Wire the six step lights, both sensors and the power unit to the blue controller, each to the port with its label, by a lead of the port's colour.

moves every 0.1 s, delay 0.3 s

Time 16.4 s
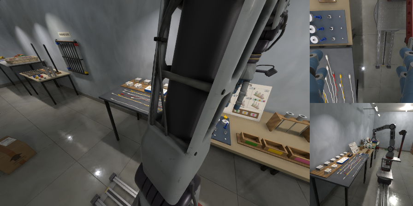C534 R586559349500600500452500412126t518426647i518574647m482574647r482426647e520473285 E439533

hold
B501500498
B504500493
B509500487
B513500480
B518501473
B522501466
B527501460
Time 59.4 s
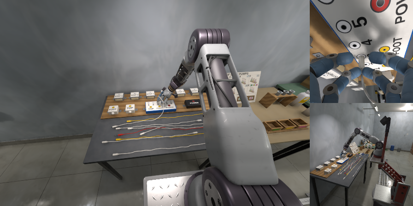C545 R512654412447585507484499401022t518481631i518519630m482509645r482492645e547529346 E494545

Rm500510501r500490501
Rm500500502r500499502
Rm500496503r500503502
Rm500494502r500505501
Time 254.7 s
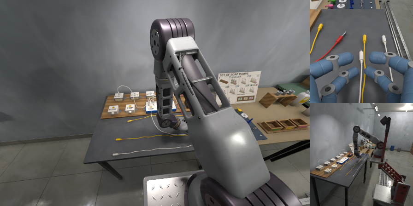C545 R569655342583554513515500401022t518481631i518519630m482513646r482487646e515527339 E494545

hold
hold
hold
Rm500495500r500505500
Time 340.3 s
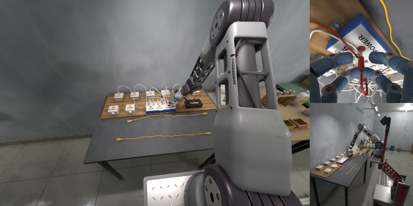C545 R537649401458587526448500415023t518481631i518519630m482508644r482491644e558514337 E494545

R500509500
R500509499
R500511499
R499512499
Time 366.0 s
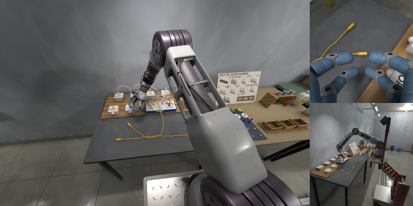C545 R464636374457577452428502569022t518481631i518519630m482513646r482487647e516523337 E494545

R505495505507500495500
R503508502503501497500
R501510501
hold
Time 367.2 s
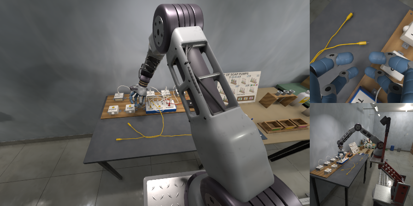C545 R466632373458583462433501575022t518481631i518519630m482513646r482487647e517515333 E494545

R491505486490512511500
R490503488491513511500
R490503490492514510500
R491503492492514510500
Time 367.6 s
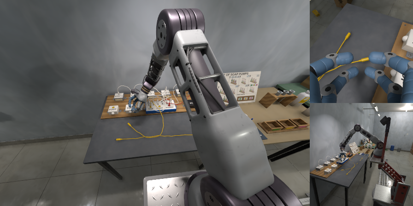C545 R462635365439568459447504585022t518481631i518519630m482513646r482487647e520518336 E494545

R492502494493514509500
R492502496493515509500
R492502498494516508500
R493504500494516508500
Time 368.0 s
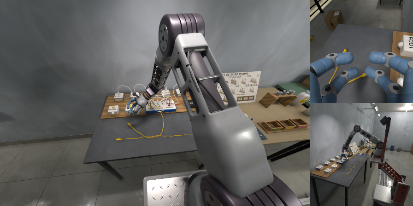C545 R457635362423554466465508593022t518481631i518519630m482513646r482487647e521520337 E494545

R494503500495516507500
R495504502496517506500
R495504502497518505500
R496507503497518504500
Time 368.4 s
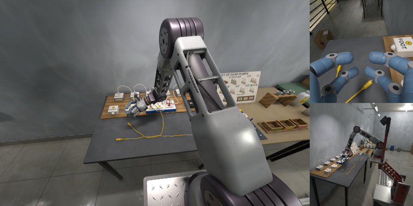C545 R454636362411542482487514598022t518481631i518519630m482513646r482487647e521523339 E494545

R497508502498518503500
R497509502498519502500
R497510500499519500500
R498512497500519498500
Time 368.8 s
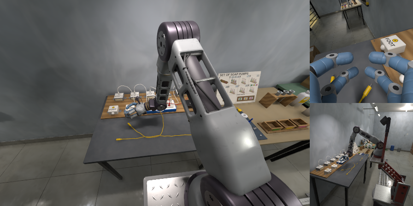C545 R452639364407536505513518597022t518481631i518519630m482513646r482487647e519525339 E494545

R497512493501518496500
R497512490502518495500
R501513487503517493500
R506515486504516490500
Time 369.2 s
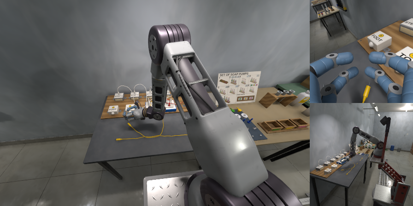C545 R451644363413538531539518590022t518481631i518519630m482513646r482487647e510526337 E494545

R511519486504515489500
R514523486504514489500
R512524490503509492500
R507521494501505495500
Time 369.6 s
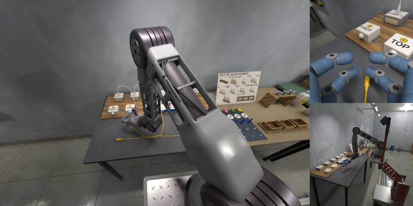C545 R454651358428546552561507579022t518481631i518519630m482513646r482487647e497527330 E494545

R503513499
R500504499
hold
hold
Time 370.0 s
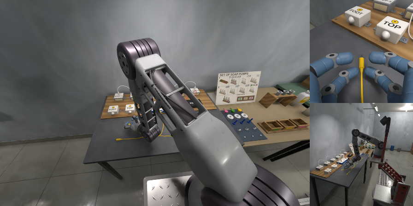C545 R458659355437550560569500573022t518481631i518519630m482513646r482487647e490534329 E494545

R497504503
R494509506
R494512506
R495512505500501501500
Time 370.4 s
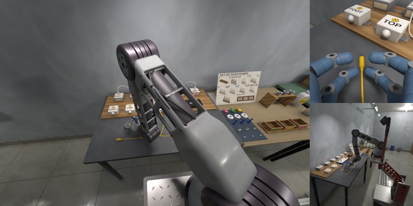C545 R457660356437550560569500573022t518481631i518519630m482513646r482487647e489535329 E494545

R497511503
R498509502
R499505501
R498502502
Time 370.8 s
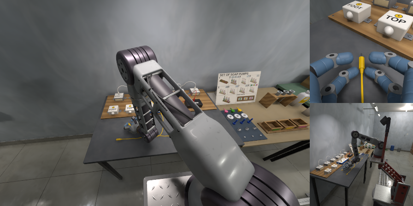C545 R455665358437550560569500572022t518481631i518519630m482513646r482487647e488540330 E494545

hold
R499500501
hold
hold
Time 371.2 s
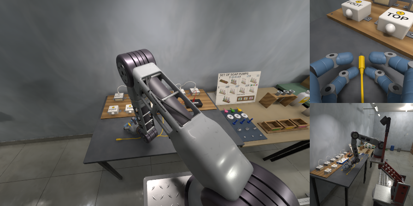C545 R454667358437550560569500572022t518481631i518519630m482513646r482487647e487542331 E494545

Rm500495500r500505500
hold
hold
Rm500496500r500503500
Rm500495500r500505499
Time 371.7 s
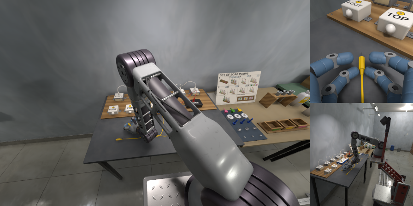C545 R454666359437550560569500572022t518481631i518519630m482511646r482490647e487541331 E494545

Rm500493500r500507499
Rm500491499r500508498
Rm500490497r500509497
Rm500490495r500510495
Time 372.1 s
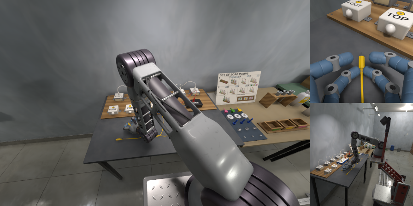C545 R454666359437550560569500572022t518481631i518519630m482509648r482491648e487541331 E494545

Rm500492495r500510494
hold
hold
Rm500488493r500513492
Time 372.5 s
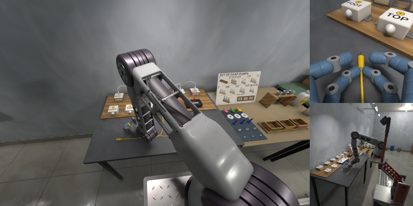C545 R454666359437550560569500572022t518481631i518519630m482509648r482491647e487541331 E494545

Rm500487493r500520489
hold
Rr500519491
Rr500518491
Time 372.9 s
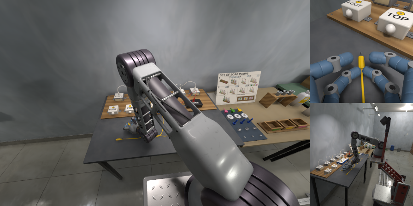C545 R454666359437550560569500572022t518481631i518519630m482509646r482492646e487541331 E494545

Rr500517491
hold
hold
hold
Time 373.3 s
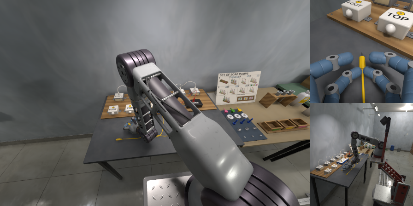C545 R454666359437550560569500572023t518481631i518519630m482510647r482493645e487541331 E494545

R500494500
R500487500
R500479500
R500476500
R500478500
R500484500
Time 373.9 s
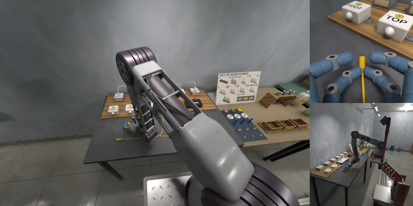C545 R454663358437550560569500572022t518481631i518519630m482510647r482493645e488536329 E494545

R500491500
R500497500
hold
hold
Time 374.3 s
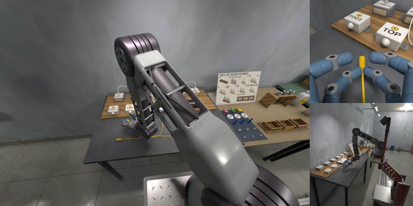C545 R454654358437550560569500572022t518481631i518519630m482510647r482493645e490528327 E494545

R496497502500497496500
R493493505500495492500
R491489507500493488500
R490486508499491486500
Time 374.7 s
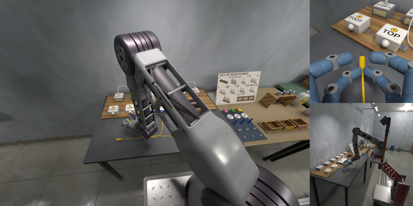C545 R454653359438551559568499573022t518481631i518519630m482510647r482493645e491527326 E494545

R491484508499490485500
R493485508500490484500
R494485508500491484500
R495485508499491484500
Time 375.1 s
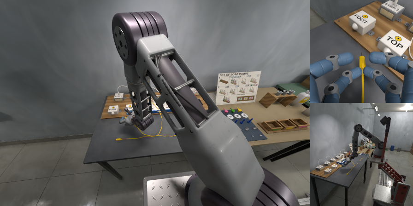C545 R450648362442563551557487581022t518481631i518519630m482510647r482493645e495515320 E494545

R497486509499490484500
R498486510500491484500
R498486511500491484500
R498487512499491484500
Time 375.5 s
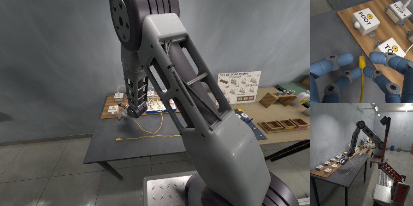C545 R448642365452576543540475588022t518481631i518519630m482510647r482493645e498505314 E494545

R499488513499492485500
R498489511499492487500
R499490514500493486500
R500490517499493484500
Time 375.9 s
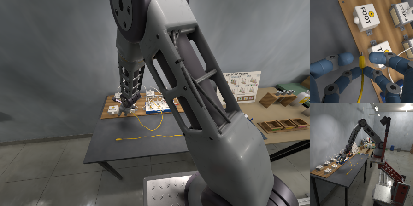C545 R448637370466586537521468592022t518481631i518519630m482510647r482493645e500501310 E494545

R498491519499493484500
R496492519499493484500
R496495521498493483500
R495497521498493483500
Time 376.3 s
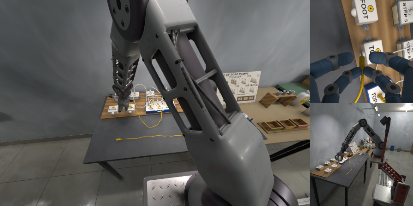C545 R447633377481592533503467594022t518481631i518519630m482510647r482493645e498502310 E494545

R493502522498493483500
R491506522497494483500
R491509521496495483500
R492510519496495483500
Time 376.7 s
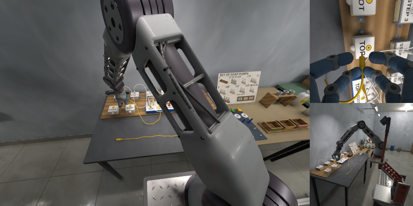C545 R445632386502595530485471594022t518481631i518519630m482510647r482493645e492510314 E494545

R493510517496495483500
R494509514496495483500
R496510510496496483500
R499514507495497484500
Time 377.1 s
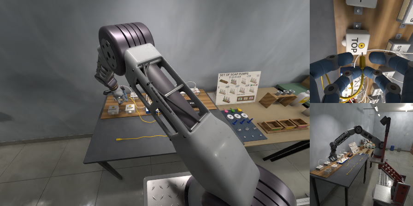C545 R443636394524594525471483594022t518481631i518519630m482510647r482493645e483528320 E494545

R502518504496499488500
R504520503498500493500
R504515502499500496500
hold
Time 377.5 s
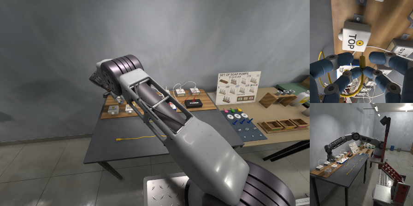C545 R442641397544588520465497594023t518481631i518519630m482510647r482493645e476548324 E494545

R500501500
hold
hold
R500503499
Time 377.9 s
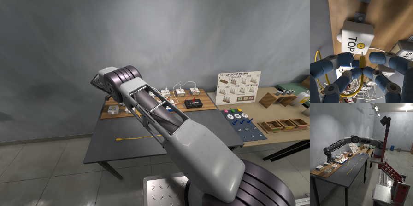C545 R443645398547586519465499594023t518481631i518519630m482510647r482493645e476553325 E494545

R500507499500499499500
R500510499499499498500
R499510499499500498500
R499507499
R500505500
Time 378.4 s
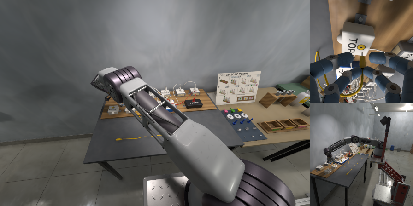C545 R443647397547586519464499593023t518481631i518519630m482510647r482493645e475556325 E494545

R500504500
R500506500
R500508500
R501510500
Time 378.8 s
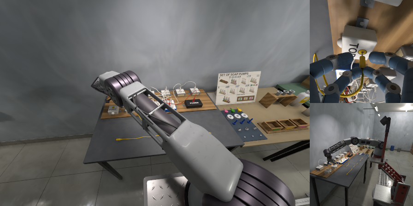C545 R443650397549585518464500593023t518481631i518519630m482510647r482493645e474559325 E494545

R501510500
R500510500
R501513500
R501514499
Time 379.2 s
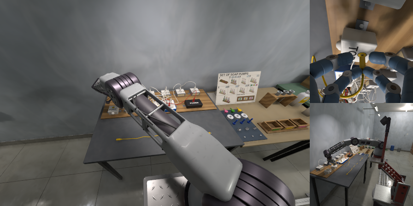C545 R443652397549585519464500593023t518481631i518519630m482510646r482494645e474560325 E494545

R502516500
R501515500
R501516500
R502516499
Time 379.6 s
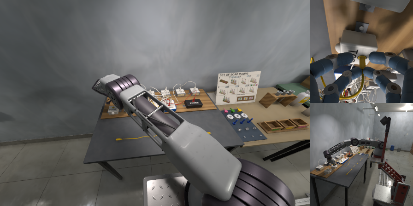C545 R443654397549585519464500593023t518481631i518519630m482510646r482493645e474562325 E494545

R502510499
R502502499
R502498499
hold
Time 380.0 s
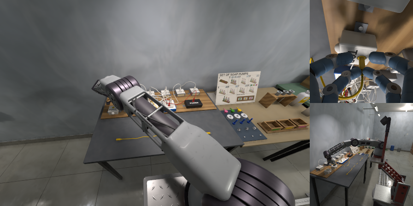C545 R443654397550584519464499593023t518481631i518519630m482510645r482492644e473563325 E494545

Rm500485494
hold
Rm500490496r500512494
Rm500503500r500488502
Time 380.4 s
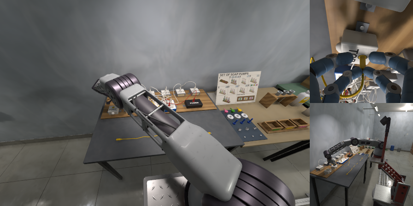C545 R443653397549585519464500593022t518481631i518519630m482511646r482494645e474561325 E494545

Rm500504500r500486502
Rm500505500r500486502
R500500500m500504500r500494501
Rm500501500r500502500
Rm500498500r500506499
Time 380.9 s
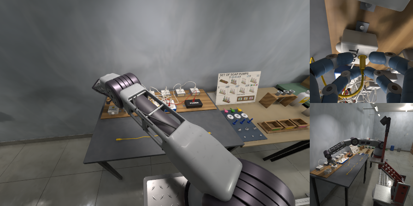C545 R443653397549585518464500593022t518481631i518519630m482513646r482484646e474560325 E494545

Rr500505500
hold
Rr500502500
hold
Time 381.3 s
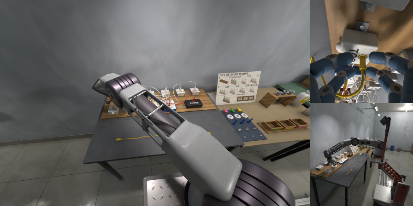C545 R443653397549585518464500593022t518481631i518519630m482514646r482485646e474560325 E494545

hold
R495491499
R490481498
R486470496
R485465495
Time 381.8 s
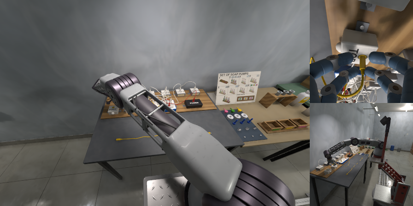C545 R443652397549585518464500593022t518481631i518519630m482513646r482487646e474560325 E494545

R489467496500500499500
R496473498499499498500
R509477499497496496500
R521480500495492493500
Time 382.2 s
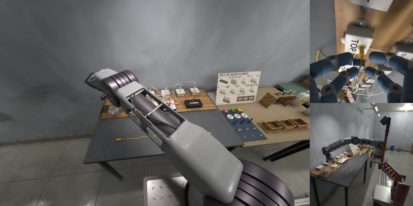C545 R437638395549585519464500593022t518481631i518519630m482513646r482487646e472556322 E494545

R531487501493490490500
R536494501492489488500
R538497500492488488500
R537498498491488489500
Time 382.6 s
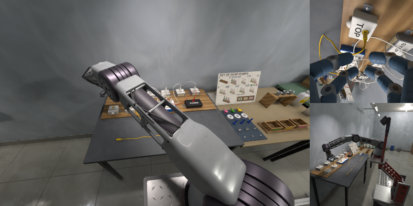C545 R445630395555581518455511589022t518481631i518519630m482513646r482487646e475547322 E494545

R537498497490489489500
R537497497490489490500
R536497495490488490500
R536496494489489490500
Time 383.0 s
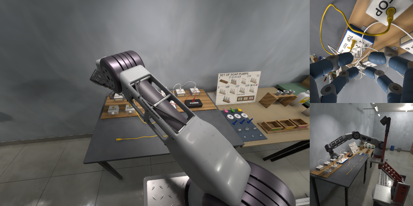C545 R462629395565573519444530577022t518481631i518519630m482513646r482487646e479539323 E494545

R536498494489489490500
R537498493489489490500
R537499493488490490500
R537500494488490491500
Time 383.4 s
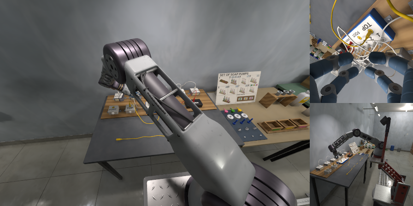C545 R478627392572566520437550560022t518481631i518519630m482513646r482487646e484531323 E494545

R537501493487490491500
R536501492487490491500
R536503493487491491500
R536503493487491492500
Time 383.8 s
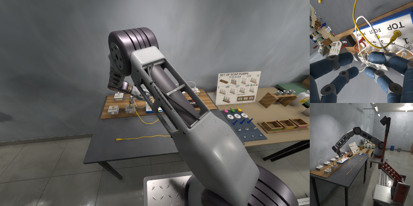C545 R495627389578559520438568539022t518481631i518519630m482513646r482487646e490525324 E494545

R536503493486491492500
R536503492486491492500
R535506492486492492500
R535506491485492493500
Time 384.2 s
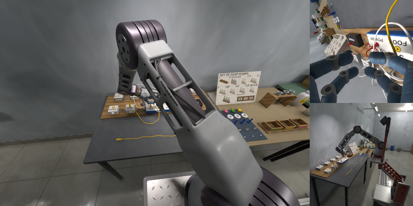C545 R511628386582553521444581515022t518481631i518519630m482513646r482487646e495521325 E494545

R534506491485492494500
R534506491485492494500
R534507490484492493500
R533508489484492494500
